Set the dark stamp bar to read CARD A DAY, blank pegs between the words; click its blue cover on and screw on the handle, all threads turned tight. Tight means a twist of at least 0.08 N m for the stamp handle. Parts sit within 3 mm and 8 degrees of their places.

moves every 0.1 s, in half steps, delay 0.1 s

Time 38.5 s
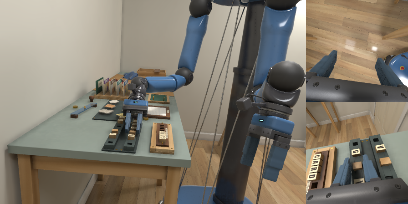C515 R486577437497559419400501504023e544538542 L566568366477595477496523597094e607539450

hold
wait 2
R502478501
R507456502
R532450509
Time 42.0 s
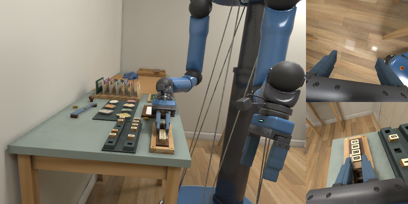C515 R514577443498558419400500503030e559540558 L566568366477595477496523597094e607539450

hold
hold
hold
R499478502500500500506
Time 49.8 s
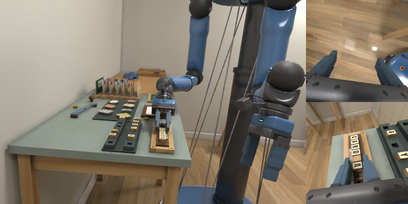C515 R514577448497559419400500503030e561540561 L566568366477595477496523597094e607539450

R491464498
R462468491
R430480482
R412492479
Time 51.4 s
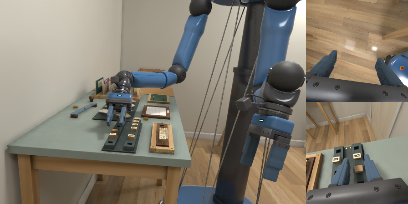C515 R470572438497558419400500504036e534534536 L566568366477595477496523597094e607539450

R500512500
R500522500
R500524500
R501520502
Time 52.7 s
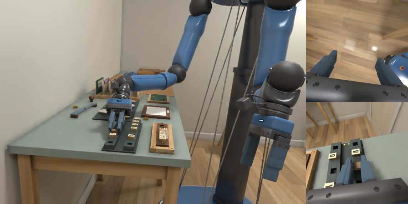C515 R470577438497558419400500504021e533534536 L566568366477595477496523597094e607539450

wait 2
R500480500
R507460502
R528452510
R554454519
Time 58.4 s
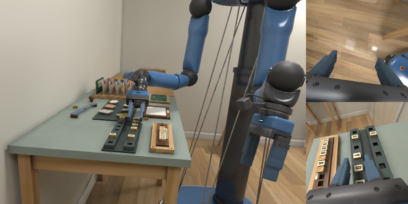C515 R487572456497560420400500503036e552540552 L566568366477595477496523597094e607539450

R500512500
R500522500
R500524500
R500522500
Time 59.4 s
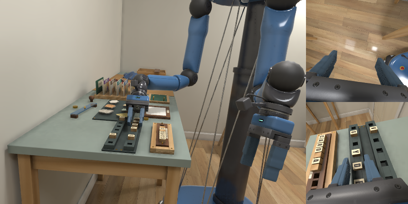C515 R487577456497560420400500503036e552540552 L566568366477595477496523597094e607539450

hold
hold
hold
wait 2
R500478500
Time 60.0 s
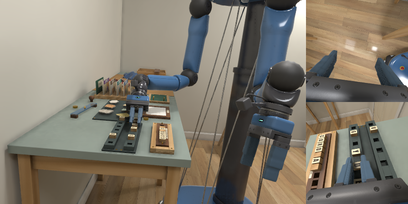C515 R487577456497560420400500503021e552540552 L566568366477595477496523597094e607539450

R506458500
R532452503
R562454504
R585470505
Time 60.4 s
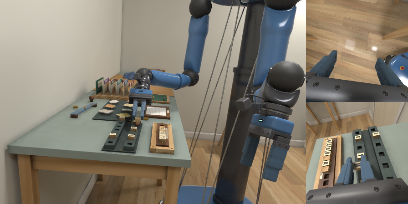C515 R492569457497560420400500504021e554540553 L566568366477595477496523597094e607539450

R593490505
R587504505
R570512502
R541522498
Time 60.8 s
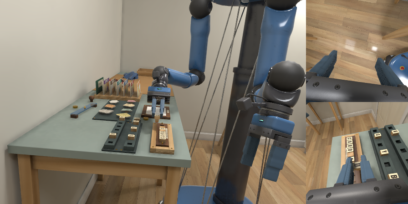C515 R511567457497560420400500504021e564540563 L566568366477595477495523597094e607539450

R518528497
R506518498
R502506499
hold
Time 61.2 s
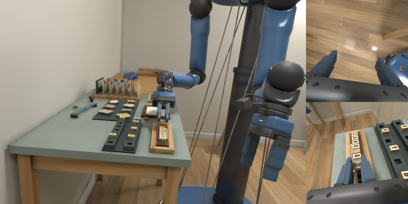C515 R515572457497560420400500503021e566539567 L566568366477595477496523597094e607539450

hold
R500502500
R500506500
R500510500
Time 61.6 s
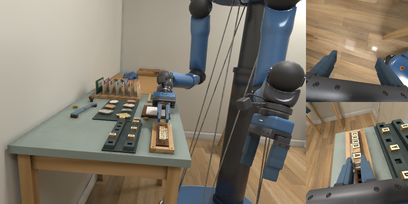C515 R515572457497560420400500503021e566539567 L566568366477595477496523597094e607539450

R500514500
R500516500
R501520502
R500532500
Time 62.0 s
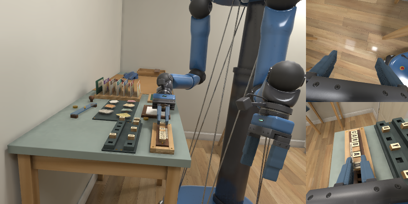C515 R515574457497559419400499503021e566539567 L566568366477595477496523597094e607539450

R500536500
R500530500504500499500
R500524500
hold
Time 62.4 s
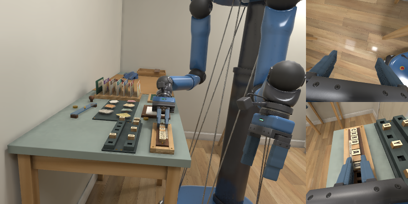C515 R515577457497558419400499503021e566539567 L566568366477594477495523597094e607539450

hold
R500512500
R500504500506500498510
R502502499504500499509
hold
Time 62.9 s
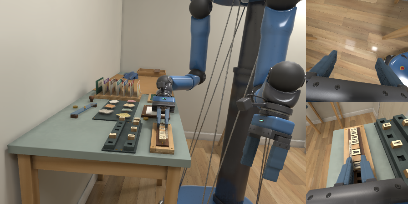C515 R515577457497559420400500503021e566539567 L566568366477595477496523597094e607539450

hold
R500498500
hold
hold
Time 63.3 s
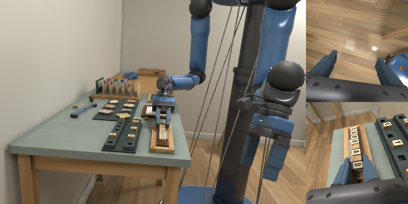C515 R515577457497560420400500503030e566539567 L566568366477595477496523597094e607539450

hold
R499482502500500500506
R494466506
R470470519
R444482536
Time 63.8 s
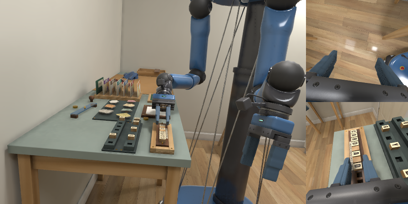C515 R514573457497560420400500503030e566539567 L566568366477595477496523597094e607539450

R428492545502500499500
R425500548
R427504549
R432504546
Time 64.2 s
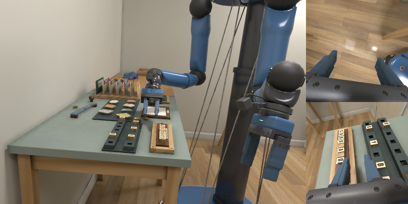C515 R500571467498560420400500503036e565540562 L566568366477595477496523597094e607539450

R448504535
R465502523
R483500512
hold
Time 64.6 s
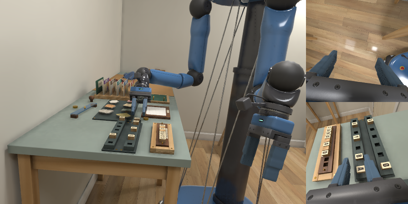C515 R489572475498560420400500503036e561540558 L566568366477595477496523597094e607539450

hold
hold
R500512500
R500524500
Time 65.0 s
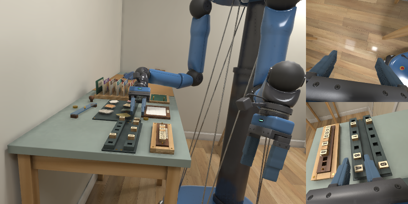C515 R488572475497561420400500503036e561540558 L566568366477595477496523597094e607539450

R500526500
R502522499
R500512500
hold
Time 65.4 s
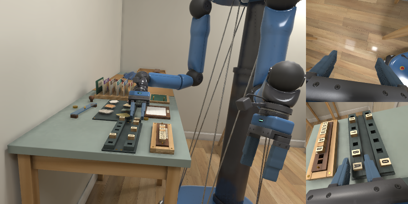C515 R488577475497561420400500503036e561540558 L566568366477595477496523597094e607539450

hold
R500500500500500500464
hold
hold
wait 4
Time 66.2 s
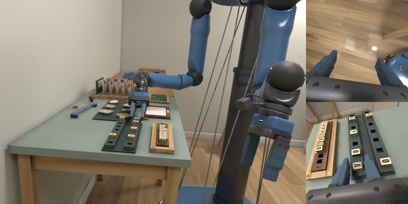C515 R488578475497561420400500503033e561540558 L566568366477595477496523597094e607539450

hold
hold
hold
R502476499
R508454498
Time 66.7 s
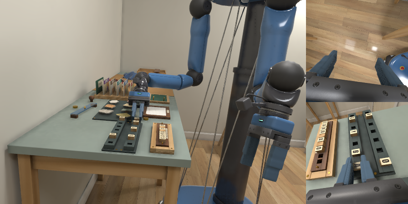C515 R488577475497561420400500503021e561540558 L566568366477595477496523597094e607539450

R533450486
R562458471500500500500
R584474460
R590490458
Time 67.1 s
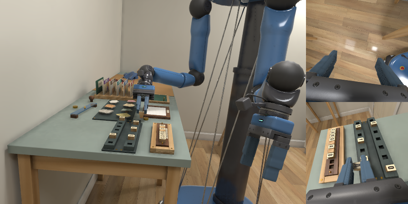C515 R495568472497561421400500504021e564540560 L566568366477595477496523597094e607539450

R583502462
R567510467
R543522477
R519528486
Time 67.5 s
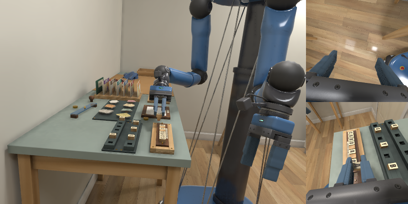C515 R513568463497561421400500504021e569539568 L566568366477595477495523597094e607539450

R505520494
hold
hold
hold
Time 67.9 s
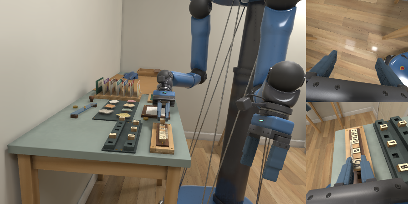C515 R515572461497561421400500504021e568539569 L566568366477595477496523597094e607539450

R500502500
R500506500
R500510500
R500514500
R501516502
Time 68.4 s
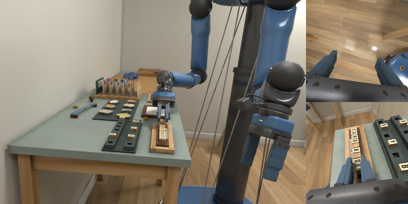C515 R515573461497561421400500504021e568539569 L566568366477595477496523597094e607539450

R502520501
R502530499
R500536500
R500530500
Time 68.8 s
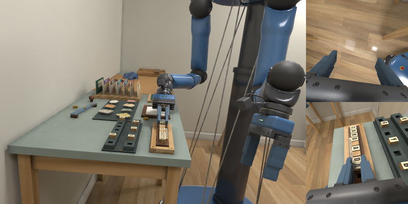C515 R515576461497560420400500504021e568539569 L566568366477594477495523597094e607539450

hold
hold
hold
R500512500
R500502500506500498510
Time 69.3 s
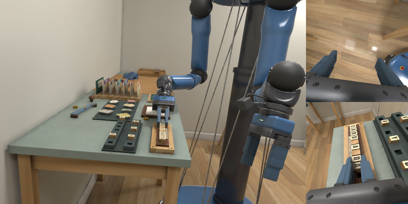C515 R515577461497559419400500504021e568539569 L566568366477594477495523597094e607539450

R500500500504500499509
hold
hold
hold
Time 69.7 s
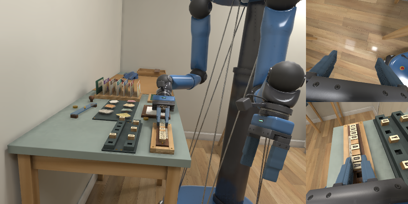C515 R515577461497560420400500504030e568539569 L566568366477595477496523597094e607539450

hold
hold
hold
R500482500500500500506
R495466497
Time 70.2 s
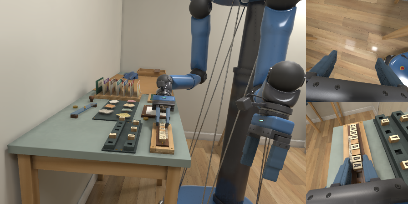C515 R515577461497561420400500504030e568539569 L566568366477595477496523597094e607539450

R470470484
R443480469
R425492460
R420502457
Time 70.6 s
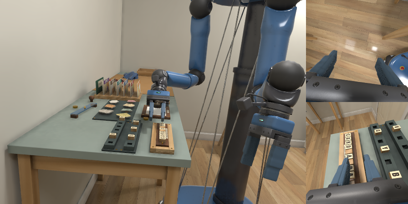C515 R506571457497560420400500504036e564540563 L566568366477595477495523597094e607539450

R423504461
R431502465498500501500
R448502474
R466500483
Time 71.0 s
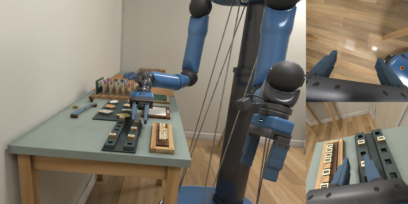C515 R490572448498560420400500503036e552540551 L566568366477595477496523597094e607539450

R483500491
hold
hold
hold
hold
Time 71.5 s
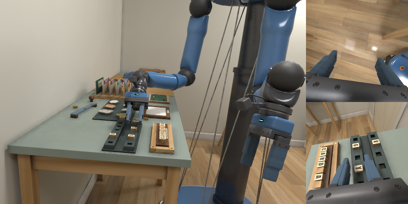C515 R487572447497560420400500503036e548539547 L566568366477595477496523597094e607539450

R500512500
R500522500
R500524500
R500520500
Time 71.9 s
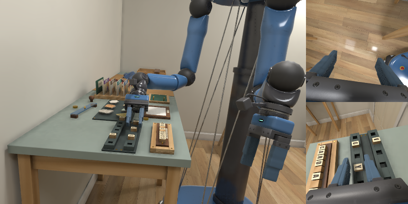C515 R487575447497560420400500503036e548539547 L566568366477595477496523597094e607539450

R501514502
hold
hold
R500498500500500500464
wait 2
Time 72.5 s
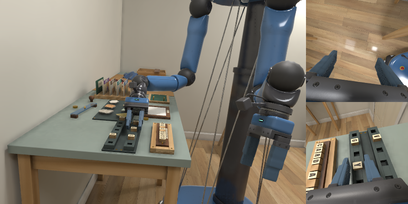C515 R487577447497560420400500503036e548539547 L566568366477595477496523597094e607539450

hold
R500500500
hold
hold
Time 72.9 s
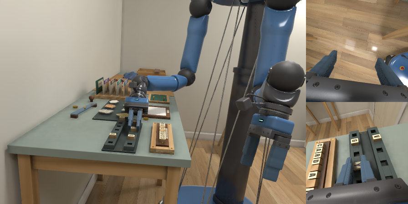C515 R487577447497560420400500503021e548539547 L566568366477595477496523597094e607539450

hold
R502476501
R508452506
R535448525
R564458545
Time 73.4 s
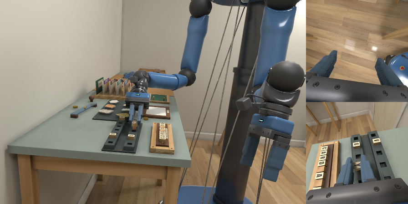C515 R488571448497560420400500504021e548539548 L566568366477595477496523597094e607539450

R583476560
R589492565
R584502558
R573508549
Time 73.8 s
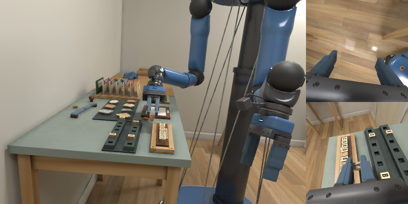C515 R506567461497560420400500504021e563540561 L566568366477595477496523597094e607539450

R547522530
R522530510
R506522500
hold
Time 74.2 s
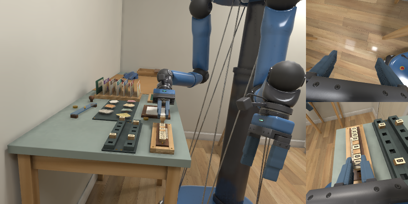C515 R515571466497560420400500503021e571538571 L566568366477595477495523597094e607539450

hold
hold
R501502502
R501506502
R500510500
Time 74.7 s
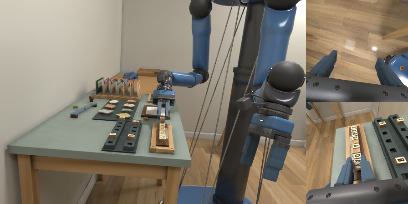C515 R515572466497560420400500503021e572538571 L566568366477595477496523597094e607539450

R500514500
R500516500
R500520500
R501528502
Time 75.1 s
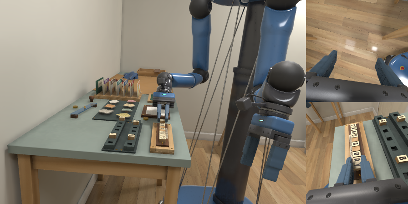C515 R515575466497559420400500503021e572538571 L566568366477595477496523597094e607539450

R500532500
R500526500
hold
hold
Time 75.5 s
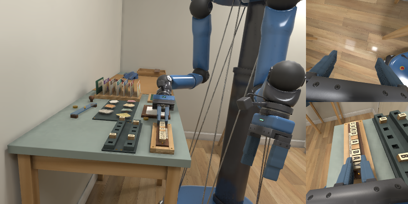C515 R515577466497558419400500503021e572538571 L566568366477594477495523597094e607539450

hold
R500510500
R500502500504500499510
R500500500504500499509
hold
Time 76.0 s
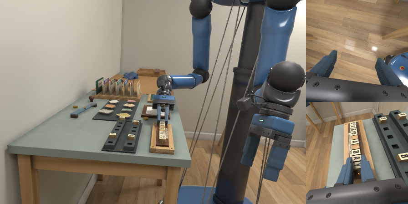C515 R515577466497559419400500503021e572538571 L566568366477595477495523597094e607539450

hold
hold
hold
hold
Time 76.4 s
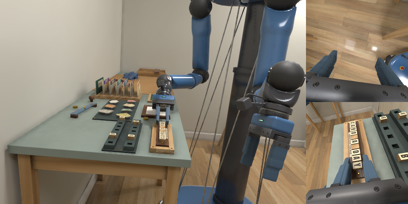C515 R515577466497560420400500503030e572538571 L566568366477595477496523597094e607539450

R500500500
hold
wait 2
R500478500500500500520
R493456504
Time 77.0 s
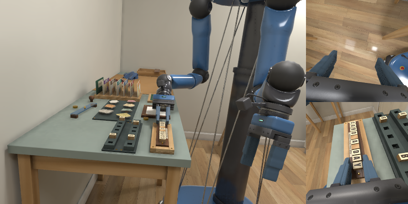C515 R515577466497560420400500503030e572538571 L566568366477595477496523597094e607539450

R463452517500502500500
R434462530500504500500
R416478540500504500500
R406492543500504500500
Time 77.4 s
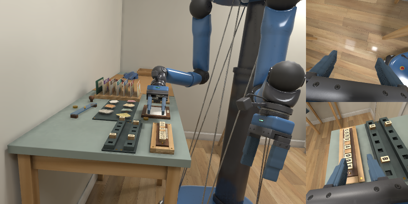C515 R505567471496560420400500505050e571539568 L566568366477595477495523597094e607539450

R405500544500506500500
R405502544
R405500545500504500500
R405500545500506500500
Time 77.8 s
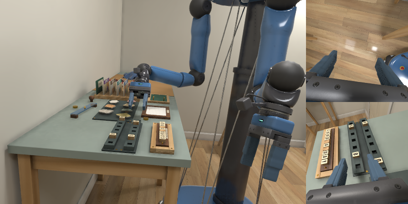C515 R485567481494559420400501508050e564540559 L566568366477595477496523597094e607539450

R405500545501506502500
R406500543501506502500
R406500543500506500500
R405500545500506500500
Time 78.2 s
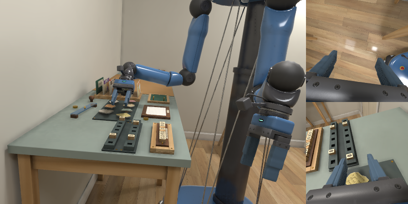C515 R464567491490559420401500513050e550540555 L566568366477595477496523597094e607539450

R405500545500506500500
R405500545500506500500
R407500545501506502500
R407500545501506502500
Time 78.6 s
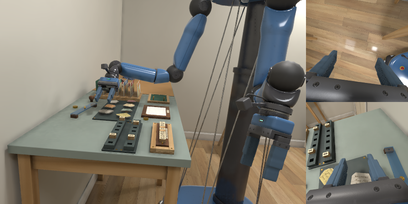C515 R443567501487558420401500516050e533537554 L566568366477595477496523597094e607539450

R408508542500506500500
R414514541
R435518532
R456518522
